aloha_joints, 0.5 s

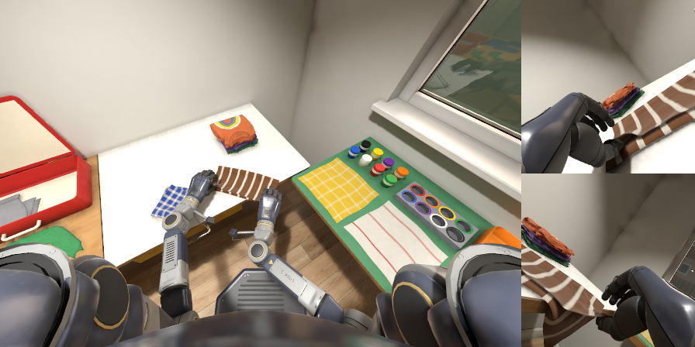R joints 6 -9 -53 79 -103 -61 107, 445 -28 792, 75 -15 -64, 63 -12 76, 23, tips 15 28 124, 21 66 125, 4 66 125, -13 66 122, -27 68 110. L joints 29 -8 -9 85 95 -37 -103, 516 202 794, 69 -21 -69, -66 20 -72, 24, tips 15 -27 124, 21 -66 125, 4 -66 125, -13 -66 122, -27 -68 110. Torso joints 579. Base. Head 0 54. Camera 105 1 1430, 58 0 -81, 0 -100 0
[0.499, -0.148, -0.149, 1.484, 1.665, -0.644, -1.802, 0.25, 0.015, -0.027, 0.124, 0.021, -0.066, 0.125, 0.004, -0.066, 0.125, -0.013, -0.066, 0.122, -0.027, -0.068, 0.110, 0.097, -0.149, -0.933, 1.373, -1.794, -1.065, 1.863, 0.24, 0.015, 0.028, 0.124, 0.021, 0.066, 0.125, 0.004, 0.066, 0.125, -0.013, 0.066, 0.122, -0.027, 0.068, 0.110, 0.579, 0.000, 0.000, 0.000, 0.001, 0.950]

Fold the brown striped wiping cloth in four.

[0.515, -0.201, -0.112, 1.533, 1.652, -0.695, -1.801, 0.25, 0.015, -0.027, 0.124, 0.021, -0.066, 0.126, 0.004, -0.066, 0.125, -0.013, -0.065, 0.122, -0.028, -0.068, 0.110, 0.070, -0.210, -0.904, 1.391, -1.850, -1.077, 1.887, 0.24, 0.015, 0.027, 0.124, 0.021, 0.065, 0.125, 0.003, 0.066, 0.125, -0.012, 0.065, 0.122, -0.027, 0.068, 0.109, 0.579, 0.000, 0.000, 0.000, 0.003, 0.950]
